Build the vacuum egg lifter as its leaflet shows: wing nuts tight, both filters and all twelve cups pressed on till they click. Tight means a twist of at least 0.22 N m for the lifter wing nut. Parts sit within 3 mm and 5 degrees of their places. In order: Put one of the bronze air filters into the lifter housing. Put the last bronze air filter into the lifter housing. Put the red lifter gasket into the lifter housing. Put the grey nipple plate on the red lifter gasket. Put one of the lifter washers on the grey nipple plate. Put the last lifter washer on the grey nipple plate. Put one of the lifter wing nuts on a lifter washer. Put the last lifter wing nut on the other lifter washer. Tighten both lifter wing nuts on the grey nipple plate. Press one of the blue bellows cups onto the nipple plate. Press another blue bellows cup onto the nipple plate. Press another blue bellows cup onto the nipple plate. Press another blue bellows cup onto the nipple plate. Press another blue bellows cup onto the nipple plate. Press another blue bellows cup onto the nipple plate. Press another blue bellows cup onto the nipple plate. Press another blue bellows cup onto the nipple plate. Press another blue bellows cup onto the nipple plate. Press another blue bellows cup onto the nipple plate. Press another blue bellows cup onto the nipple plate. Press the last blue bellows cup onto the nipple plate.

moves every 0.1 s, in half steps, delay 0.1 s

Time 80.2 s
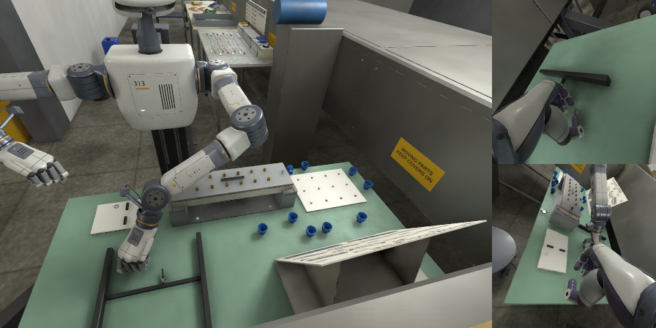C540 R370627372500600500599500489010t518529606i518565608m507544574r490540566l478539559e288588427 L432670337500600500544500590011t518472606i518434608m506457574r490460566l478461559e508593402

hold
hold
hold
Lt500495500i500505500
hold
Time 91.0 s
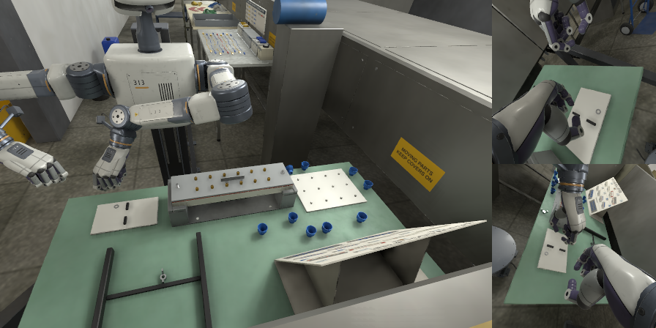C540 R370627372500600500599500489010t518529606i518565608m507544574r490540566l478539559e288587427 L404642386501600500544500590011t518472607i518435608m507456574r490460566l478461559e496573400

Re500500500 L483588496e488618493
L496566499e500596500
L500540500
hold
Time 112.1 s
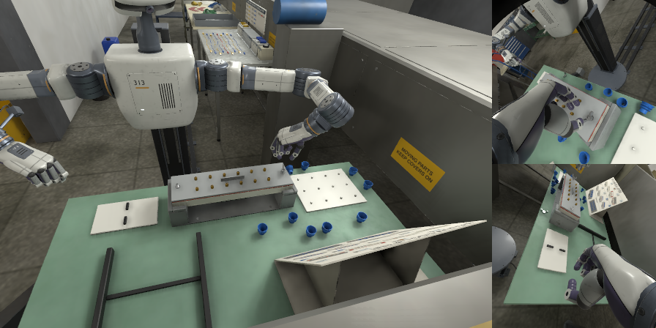C540 R370627372500600500599500489010t518529606i518565608m507544574r490540566l478539559e288587427 L540622408500600500596500472024t515473624i524434625m506434625r490460566l479461560e562587476

B475500500
B459500500
B452500500
B454500500
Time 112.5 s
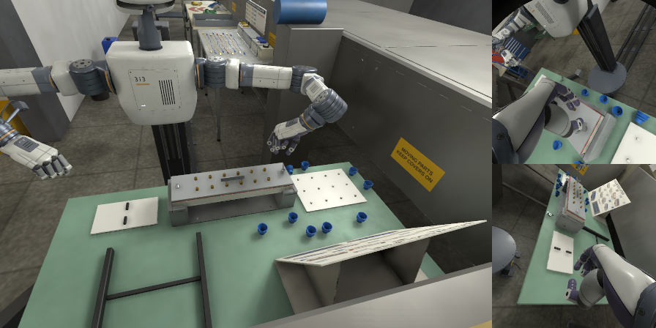C540 R368627383500600500599500489010t518529606i518565608m507544574r490540566l478539559e286587436 L538623418500600500596500472024t515473624i524434625m506434625r490460566l479461560e560587484

B465500500
B483500500
hold
hold
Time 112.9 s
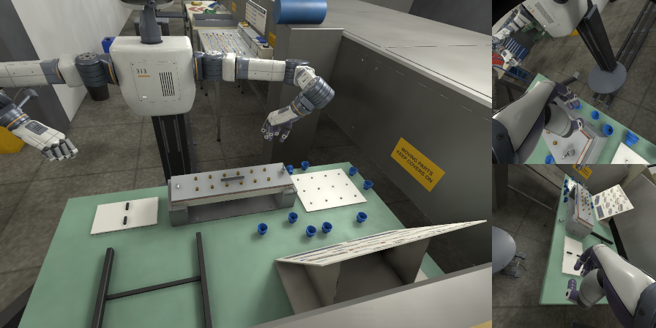C540 R364627397500600499599500489010t518529606i518565608m507544574r490540566l478539559e282587451 L534622432500600499596500472024t515473624i524433625m506434625r490460566l479461560e557587499

hold
hold
hold
hold
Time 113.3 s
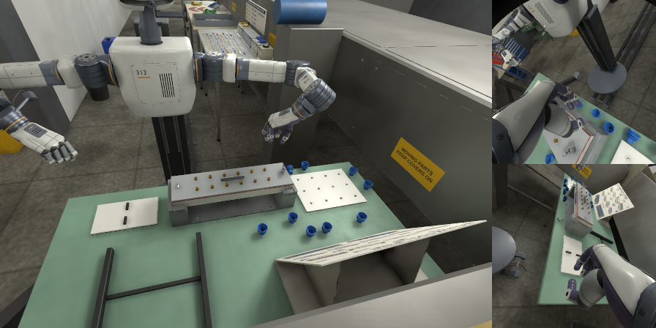C540 R365627395500600500599500489010t518529606i518565608m507544574r490540566l478539559e282587450 L535622430500600500596500472024t515473624i524434625m506434625r490460566l479461560e557587498

hold
hold
Rt500498503i500502504m500500503
Rt501489512i498514513m499500516
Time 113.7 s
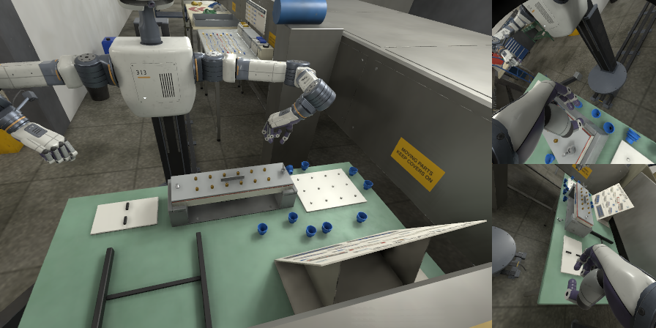C540 R365627395500600500599500489010t518529606i518565608m507544574r490540566l478539559e282587450 L535623430500600500596500472024t515473624i524434625m506434625r490460566l479461560e557587499

Rt500475517i502528517m498516538
Rt499466514i503535511m499548546
Rt498471505i505524503m501559532
Rt498484499i505510499m502540511
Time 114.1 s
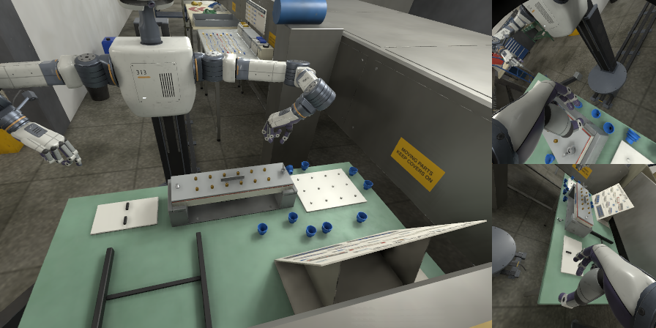C540 R365627395500600500599500489073t517499625i519600626m505574622r490540566l478539559e282587450 L535622430500600500596500472024t515473624i524434625m506434625r490460566l479461560e557587499

Rt498493498i504503499m501521500
Rt499497499
hold
R504500499500502500500t500509501i500491500m500489500 L500500498500498500500t500510500i500490500m500490500
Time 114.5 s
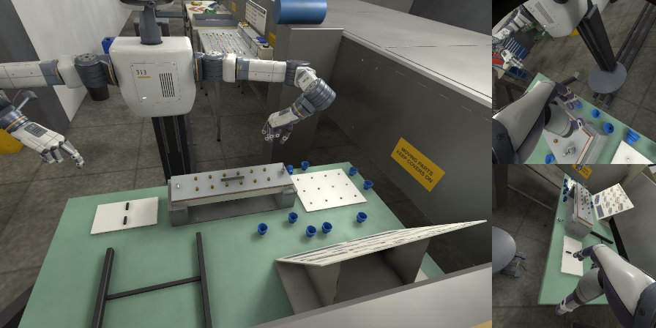C540 R365627395500600500599500489096t515488623i523603625m506606625r490540566l478539559e282587450 L535622430500600500596500472024t515473624i524433625m506434625r490460566l479461560e557587499

R516500498500506500500t500511501i500489500 L501500496500494500500t500518500i500482500m500482500
R534500498500514500500t500514501i500490500m500488500 L502500491500488502500
R561500498500526500500t500512500i500490500m500488500 L502502483499478502500
R581500495500534500500t500513500i500488500m500488500 L503504477499470502500
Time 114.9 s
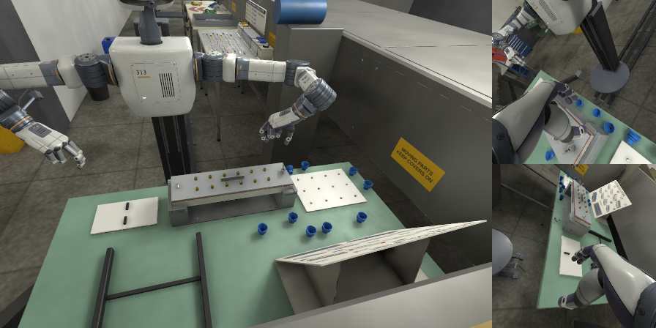C540 R369627395500600500598500482076t515501624i523592626m506593625r490540566l478539559e283588449 L535622429499600500597501477057t515489624i524417625m506417625r490460566l479461560e557587499

R595500494500540500500t500513500i500489500m500488500 L502504473499464502500
R598500495500542500500t500512500i500489500m500488500 L504504472499462502500
R600500495500542498500t500510500i500488500m500488500 L503502470499460502500
R600500495500544498500t500509500i500489500m500489500 L503502470499460502500
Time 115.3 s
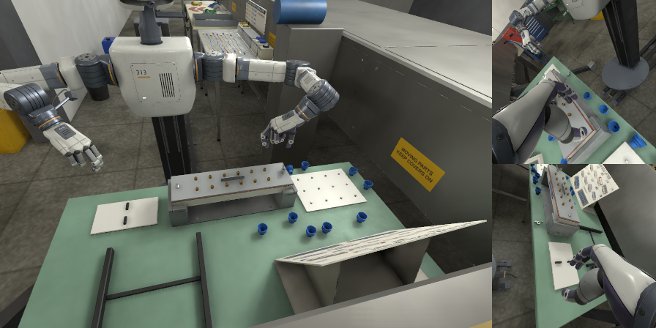C540 R387627394499600500590501457045t515517624i523577626m506576626r490540566l478539559e289590436 L535623424498600499600502501060t515491624i524416625m506416625r490460566l479461560e557588500

R601500494500544500500t500508500i500494500m500494500e581502399 L501502471499460504500
R600500495498544500500t500503500i500497500m500496500 L502504473499462504500
R598500497498544500500t500503500 L504504472499462502500
R591500501500544498500t500504499i500496499m500497499r500500499 L503504470497460503500
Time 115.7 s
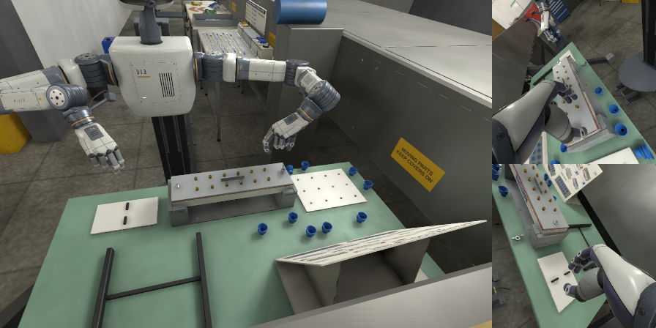C540 R407627393499600500574501433029t515524625i523568626m506568626r490540566l478539559e304591416 L536624418496600498596504528060t515491624i524416625m506416625r490460566l479461560e557588502

R582500501500544498500t500502500i500499500m500500499r501500500 L501502471497460503500
R573500503500542500500m500501500r501500500 L502502473499460502500
R568502509500542500500r500500501e611492449 L502502473499462502500
R560502510500544500500r499500500e605488459 L501502471497462503500
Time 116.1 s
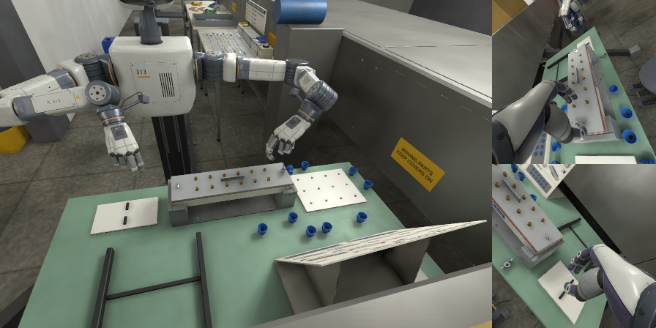C540 R423627393500600501551501414026t515526624i523567626m506567625r491540566l478539559e326591401 L536624412496600496585506553060t515491624i524416625m506416625r490460566l479461560e557588504

R552502512498544500500 L501504471497460503500
R545502516500544500500e597486475 L501502471499460502500
R538502520500542500500e587466484 L501502471499460502500e501498506
R530502522500542500500e578444490 L501502471499462502500e501496504
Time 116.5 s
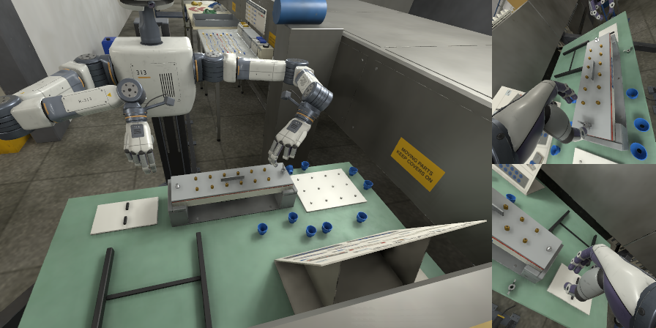C540 R433628396500600501524500403026t515526625i523567626m506568625r490540566l478539559e346589395 L537625406495600494567508574060t515491624i524416625m506416625r490460566l479461560e557588506

R526500523498542500500e573434495 L502504475499464502500e499490504
R524502525500542500500e577434502 L502512481499472502500
R526502525500542500500e576436507 L502522489498484500500
R526502523500542500500e577442513 L501526496
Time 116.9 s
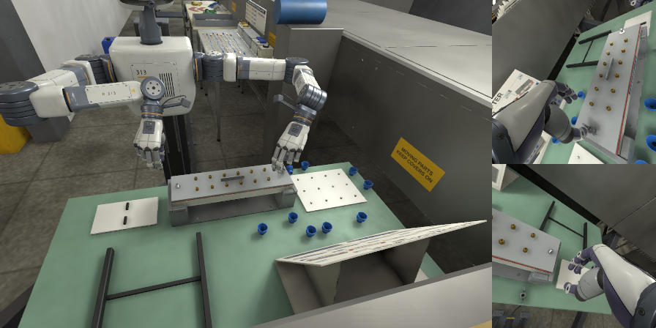C540 R438628401500600500495500400026t515526625i523567626m506568625r490540566l478539559e361578394 L537626402495600492549510586060t515491624i524416625m506416625r490460566l479461560e557587506

R524502523500544502500e574440517 L500518500
R524502523500544502500e571440522
R524502525500542500500e572444528
R524502525500542500500e566454527
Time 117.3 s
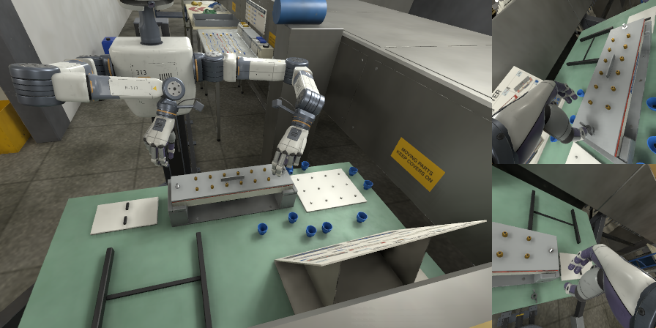C540 R443629405500600500466500406026t515526625i523567626m506568625r490540566l478539559e376566397 L537629401495600491548510587060t515491624i524416625m506416625r490460566l479461560e557588506

R524502523500542500500e561476523
R524506523502542500500e556498518
R524512523502542500500e552516512
R522532522500538500500e548542505
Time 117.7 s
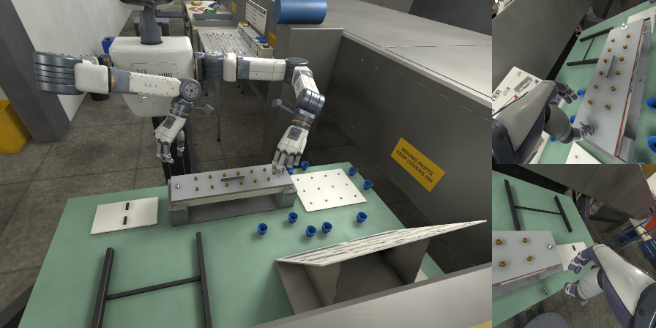C540 R448630410500600500440500420026t515526625i523567626m506568625r490540566l478539559e388560402 L537629401495600491549510587060t515491624i524416625m506416625r490460566l479461560e557588506

R518570516500530500500e542582494 L500500500
R511602510500518500500e525618486
R505614503500508500500e513638487
R500602502e503626493
